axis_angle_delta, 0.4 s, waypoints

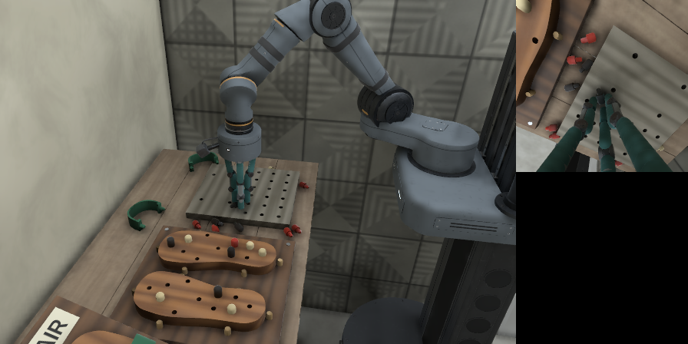R 531 93 24, 0 0 -100, 95 -31 0, 19. Camera 340 926 648, 15 -83 -54, -98 -17 0

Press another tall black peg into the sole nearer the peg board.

position: 0.3 3.5 4.3; rotation: -0.60 0.16 0.79 16.0; gripper: 1.7
